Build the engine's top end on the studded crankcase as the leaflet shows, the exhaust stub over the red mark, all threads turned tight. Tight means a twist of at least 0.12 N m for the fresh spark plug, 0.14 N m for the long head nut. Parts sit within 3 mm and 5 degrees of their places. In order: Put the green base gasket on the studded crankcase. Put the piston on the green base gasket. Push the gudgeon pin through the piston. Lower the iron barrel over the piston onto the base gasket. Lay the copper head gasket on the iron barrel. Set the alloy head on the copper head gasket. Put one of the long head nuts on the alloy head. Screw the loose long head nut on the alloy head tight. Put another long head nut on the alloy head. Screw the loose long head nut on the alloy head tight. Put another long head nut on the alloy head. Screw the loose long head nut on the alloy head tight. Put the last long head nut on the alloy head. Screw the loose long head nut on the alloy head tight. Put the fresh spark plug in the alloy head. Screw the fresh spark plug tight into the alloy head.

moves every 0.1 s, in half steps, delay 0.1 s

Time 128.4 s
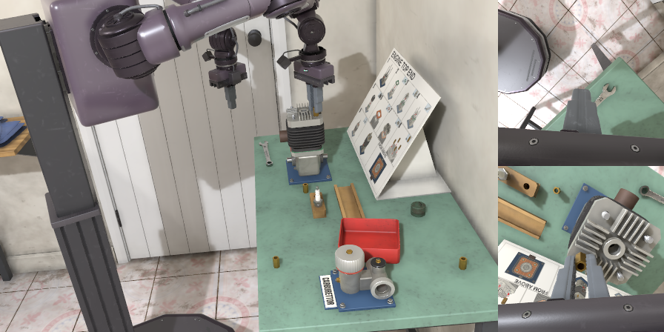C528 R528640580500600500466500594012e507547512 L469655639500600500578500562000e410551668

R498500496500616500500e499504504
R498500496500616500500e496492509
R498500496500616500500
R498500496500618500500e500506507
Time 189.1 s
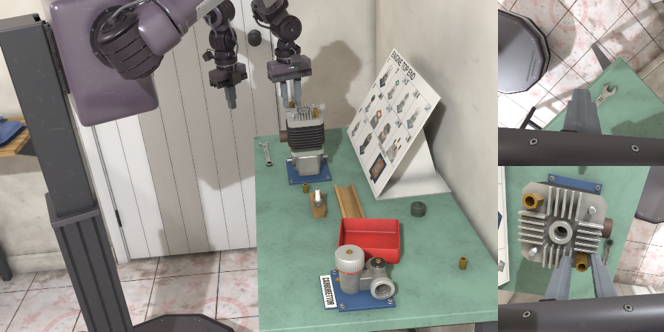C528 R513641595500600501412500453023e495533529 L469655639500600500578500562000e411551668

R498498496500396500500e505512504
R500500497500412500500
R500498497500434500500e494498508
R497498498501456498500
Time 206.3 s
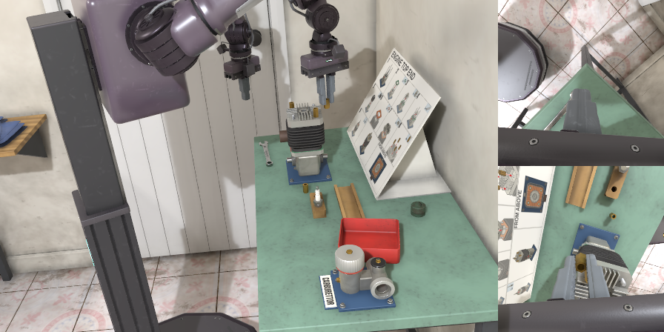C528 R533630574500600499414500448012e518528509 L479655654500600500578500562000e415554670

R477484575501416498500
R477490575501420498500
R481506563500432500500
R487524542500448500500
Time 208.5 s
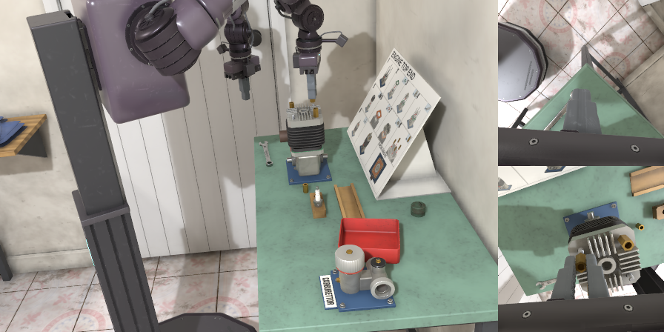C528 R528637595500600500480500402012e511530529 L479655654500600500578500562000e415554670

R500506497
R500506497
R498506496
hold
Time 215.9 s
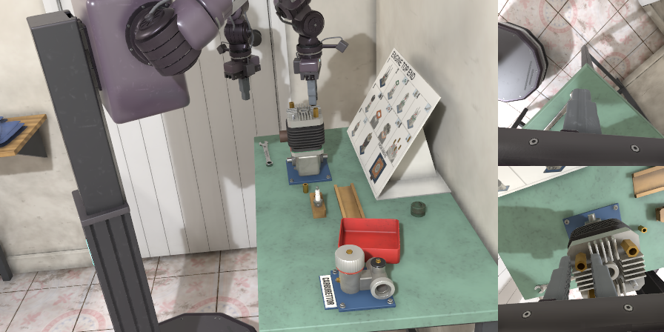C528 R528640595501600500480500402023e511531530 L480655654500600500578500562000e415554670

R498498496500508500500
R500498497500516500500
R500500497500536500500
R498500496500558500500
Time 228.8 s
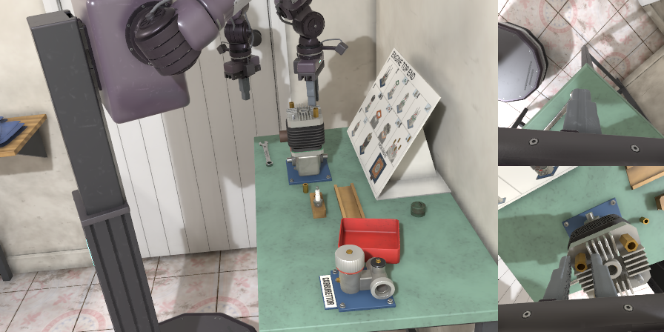C528 R528641595500600500474500403023e511532530 L480655654500600500578500562000e415554670

R500498497500494500500
hold
hold
R498498496500502500477
R498498496500504500500
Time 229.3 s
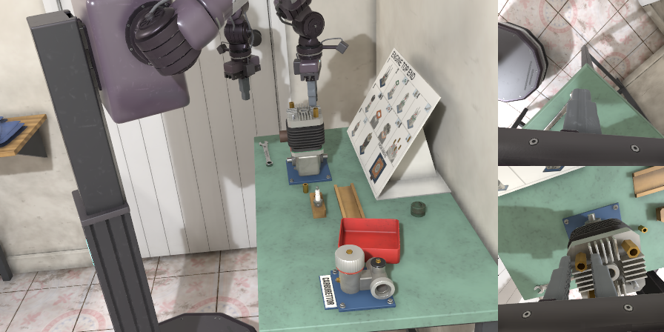C528 R528641595500600500480500402023e511532530 L480655654500600500578500562000e415554670

R500498497500508500500
R500498497500516500500
R498498496500536500500
R498498496500558500500
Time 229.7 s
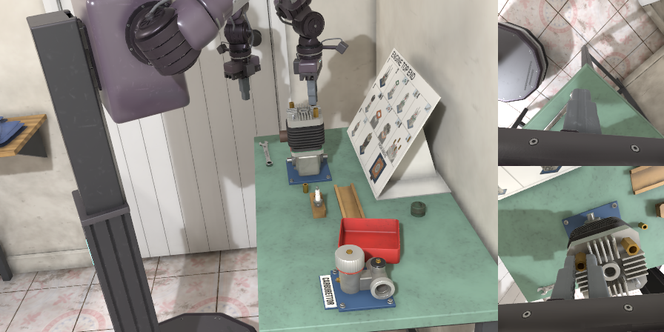C528 R528641595500600500465500406012e512533529 L479655654500600500578500562000e415554670

R500498497501584498500
R498498496501606498500
R498498496500614500500
R498498496502616501500
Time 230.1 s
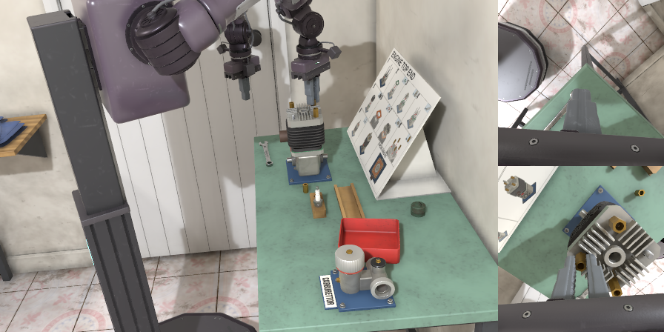C528 R528641595501600500416500445012e516539527 L480655654500600500578500562000e415554670

R498498496503618500500
R498498496501618498500
R498498496500616500500
R498498496500616500500e504522501
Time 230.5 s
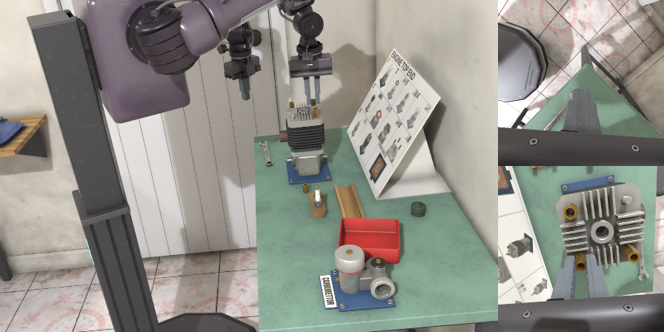C528 R528641595501600500405501531012e519546525 L480655654500600500578500562000e415554670

R498498496500616500500e499508504
R498498496500616500500e498504506
R498498496500616500500e497502508
R498498496501618498500e498504506
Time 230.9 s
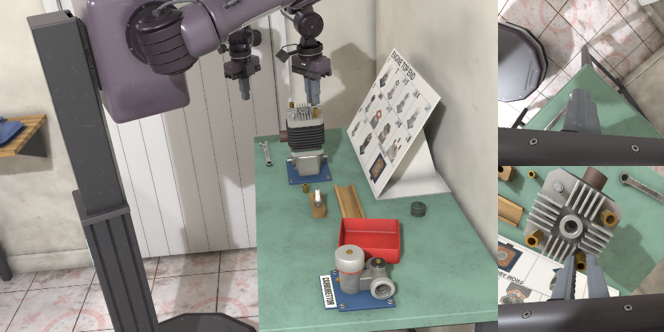C528 R528641595500600500464500593012e520547525 L479655654500600500578500562000e415554670

R498498496501618498500e498504506
R498498496500616500500e498500503
R498498496500616500500e497502508
R498498496500618500500e497502508
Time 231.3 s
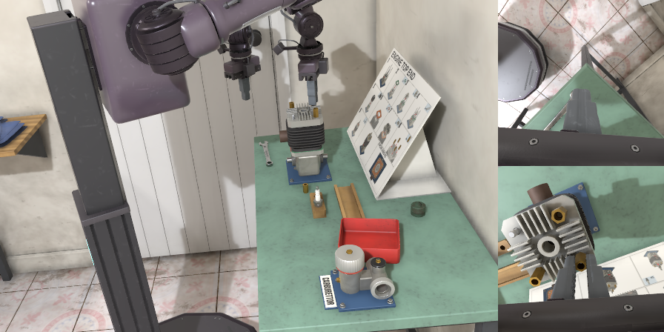C528 R528641595500600500549500587012e520547525 L480655654500600500578500562000e415554670

R498498496501618498500e496496505
R498498496501616498500e499506504
R498498496500616500500e499506504
R498498496502616501500e498502506
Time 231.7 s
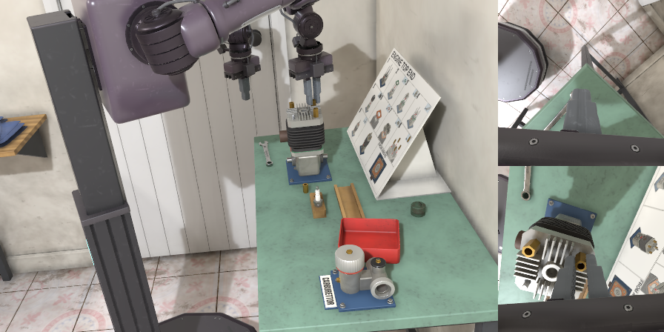C528 R528641595501600500599500516012e520547525 L480655654500600500578500562000e415554670

R498498496502604501500e498502506
R500498497500590500500e497504508
R500498497500566500500e496500509
R500498497501544498500
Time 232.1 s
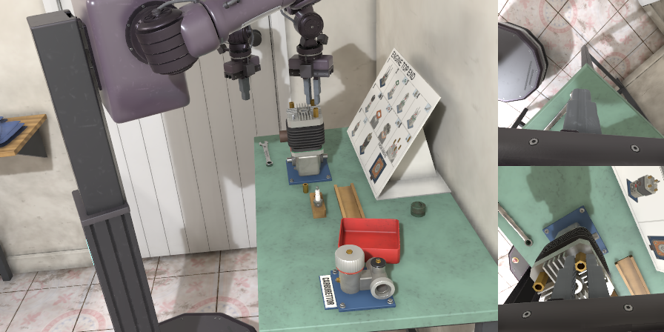C528 R528641595500600500584500445012e520547525 L479655654500600500578500562000e415554670

R500498497501522498500
R500498497500508500500
hold
hold
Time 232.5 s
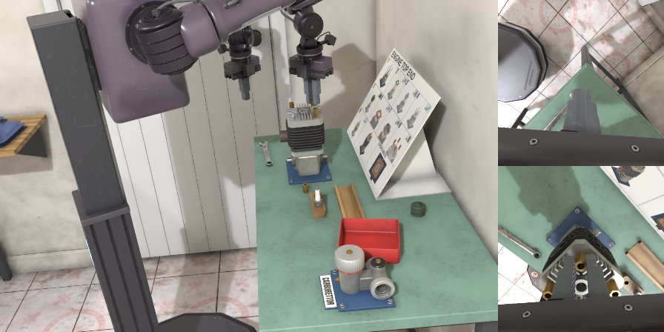C528 R528641595500600500575500434012e520548525 L479655654500600500578500562000e415554670

R500498497500496500511
R500498497500494500500
R500498497500492500500
R500498497500484500500
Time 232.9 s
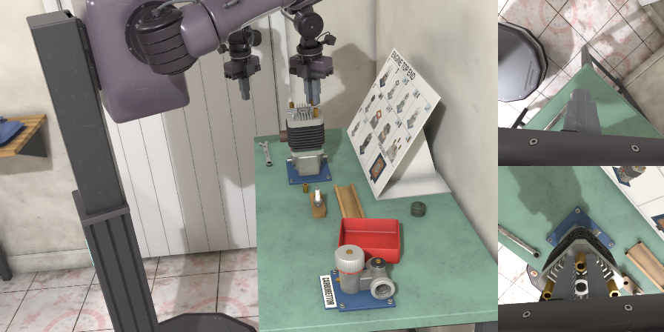C528 R528641595500600500577500436012e520547525 L479655654500600500578500562000e415554670

R498498496500466500500
R495498496500442500500e491482509
R497498498500414500500
R500498497500394500500
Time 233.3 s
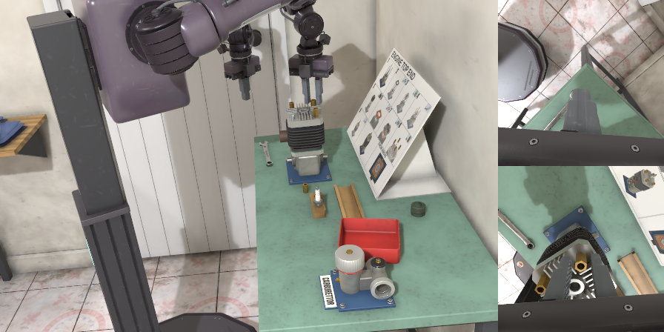C528 R528641595500600500594500466023e518544526 L480655654500600500578500562000e415554670

R498498496500386500500e483470513
R498498496500384500500
R500498497500384500500
R498500496500384500500e478470516
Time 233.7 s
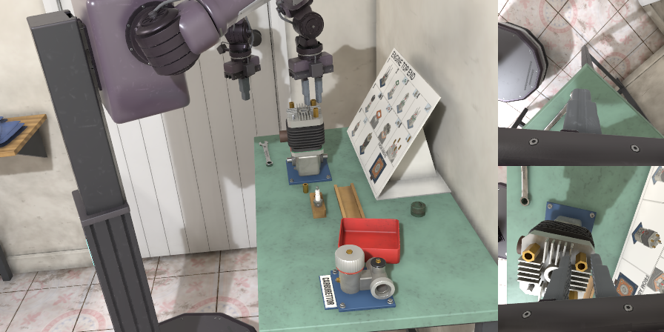C528 R528641595500600500587500549023e515537528 L479655654500600500578500562000e415554670

R498500496500384500500
R500498497500384500500e490492510
R498498496500384500500e499504504
R500498497500382500500e500504503
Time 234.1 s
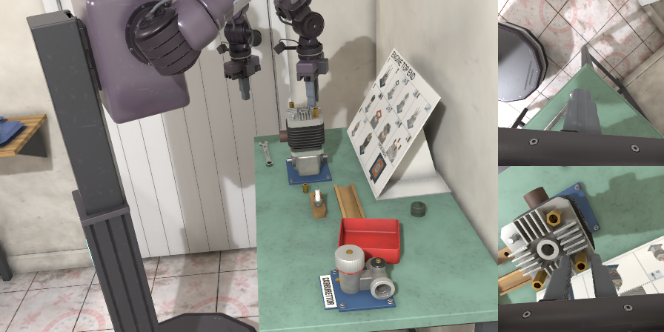C528 R528641595500600500517500599023e512533530 L479655654500600500578500562000e415554670

R500498497500382500500e499504504
R498498496500384500500e499504504
R498498496500384500500e499504504
R500498497500384500500e499504504
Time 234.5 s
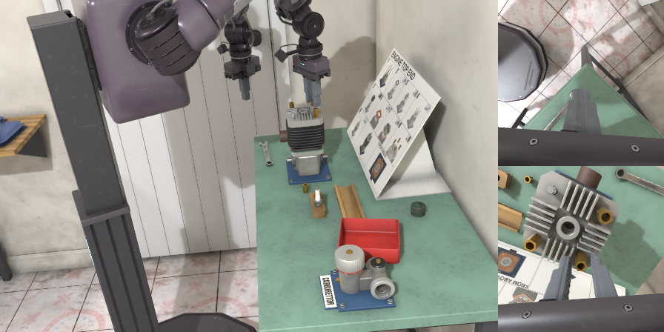C528 R528641595501600500434501575023e512533529 L480655654500600500578500562000e415554670

R500500497500384500500e499504504
R498500496500382500500e498504506
R498498496500382500500e498504506
R498498499500384500500e498504506
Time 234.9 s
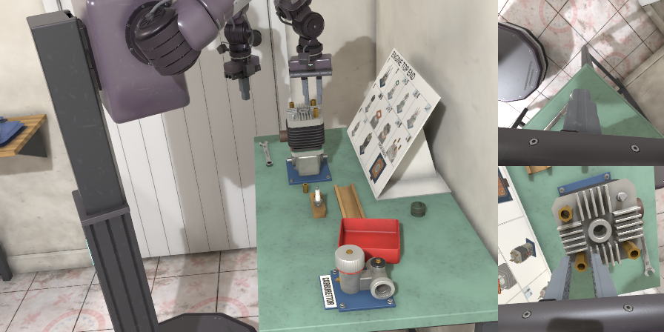C528 R528641595501600500400501495023e512533529 L479655654500600500578500562000e415554670

R500498497500384500500e498504506
R498498496500384500500e502508504
R498498496500396500500e506512502
R500498497500412500500
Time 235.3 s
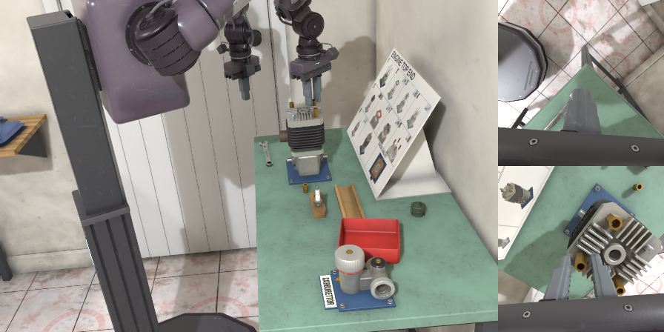C528 R528641595501600500439500421023e513533529 L479655654500600500578500562000e415554670

R500500497500434500500
R497498498500456500500
R498498496500478500500
hold
